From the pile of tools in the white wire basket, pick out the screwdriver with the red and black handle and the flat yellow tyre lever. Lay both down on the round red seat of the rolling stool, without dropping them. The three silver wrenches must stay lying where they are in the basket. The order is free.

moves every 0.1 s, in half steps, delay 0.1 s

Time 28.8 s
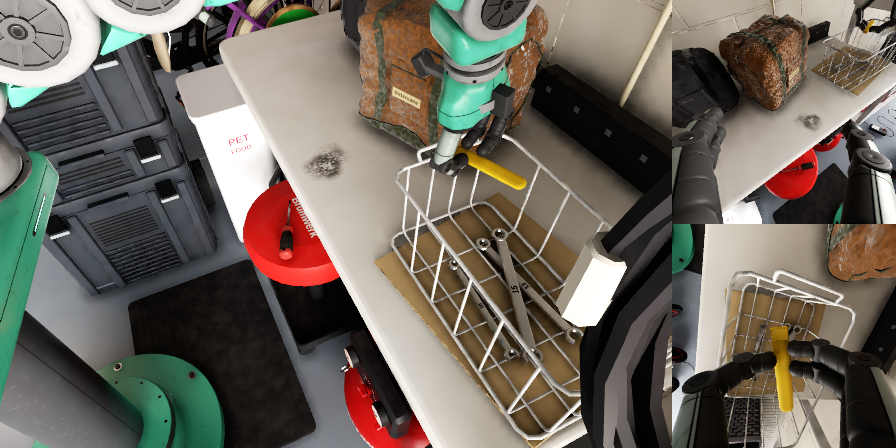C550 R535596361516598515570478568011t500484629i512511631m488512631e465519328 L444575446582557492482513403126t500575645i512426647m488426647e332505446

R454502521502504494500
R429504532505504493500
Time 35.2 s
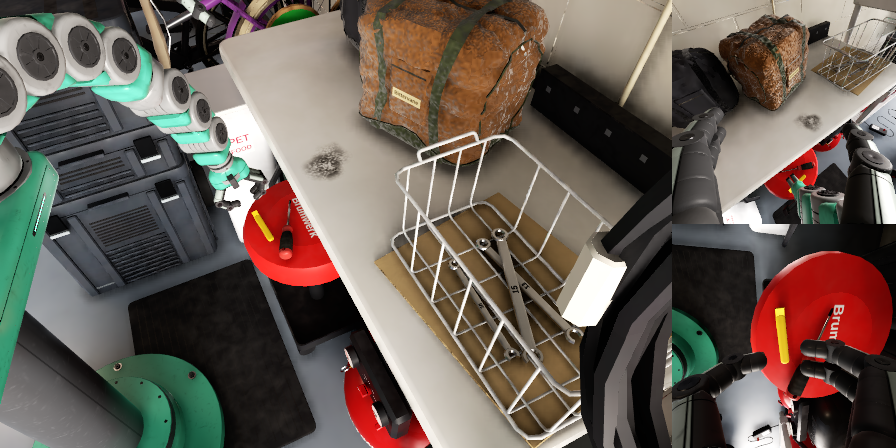C550 R430698444518597514586477545036t500473629i512526631m488526631e403577403 L444575446582557492482513403126t500575645i512426647m488426647e332505446

R488452488505500498500
R492478492
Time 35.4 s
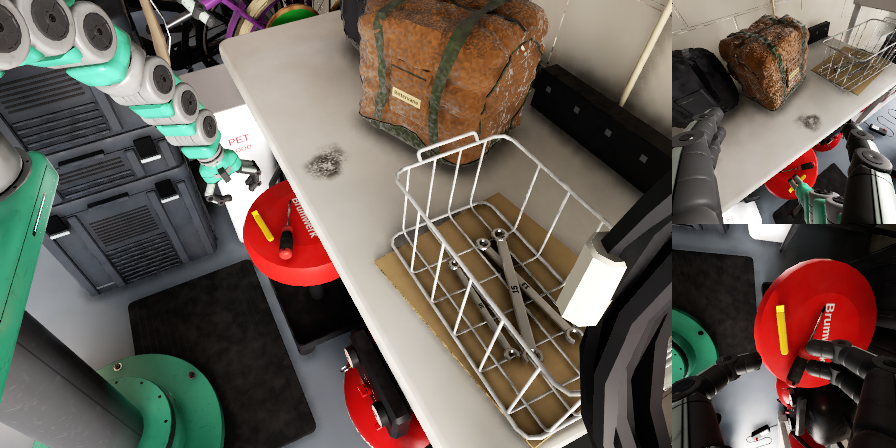C550 R428690442520597517586475545044t500469629i512530631m488530631e399568402 L444575446582557492481513403126t500575645i512426647m488426647e332505446

hold
hold
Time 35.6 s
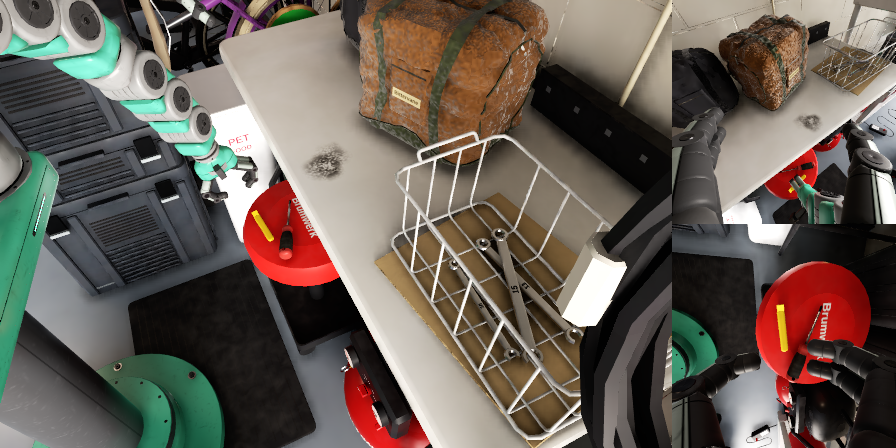C550 R427687441520596518586474545045t500468629i512530631m488530631e397565401 L444575446582557492482513403126t500575645i512426647m488426647e332505446

hold
hold
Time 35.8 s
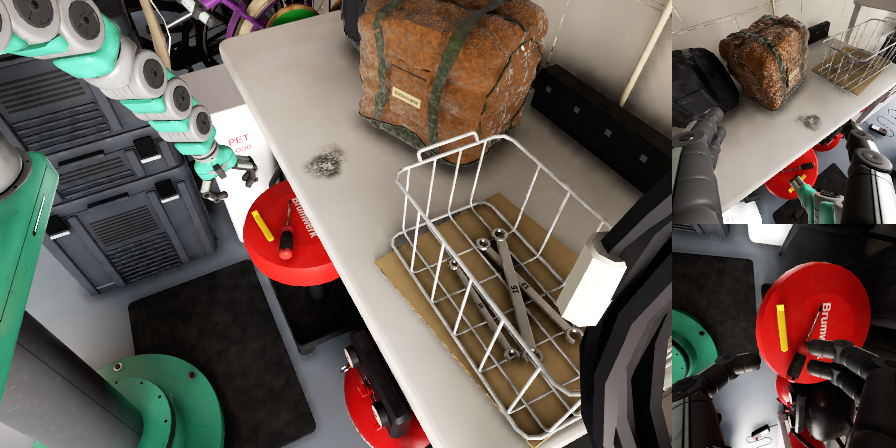C550 R427687441520596518586474545045t500468629i512531631m488530631e397565401 L444575446582557492482513403126t500575645i512426647m488426647e332505446

hold
hold
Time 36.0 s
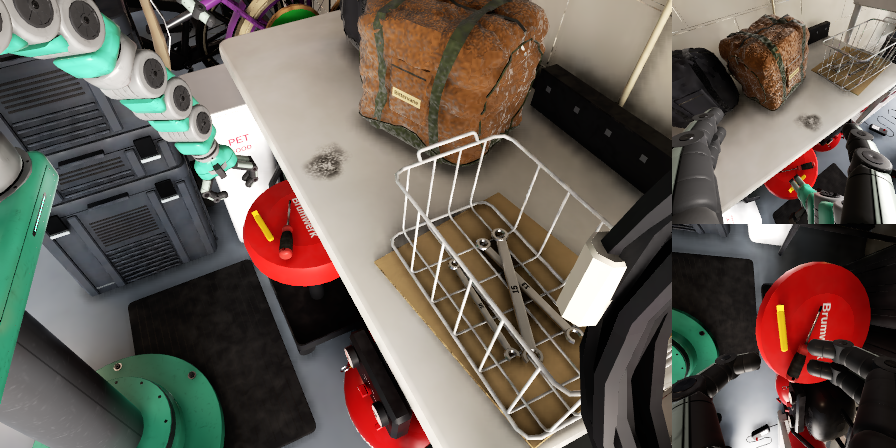C550 R427687441520596518586474545045t500468629i512531631m488530631e397565401 L444575446582557492482513403126t500575645i512426647m488426647e332505446

hold
hold
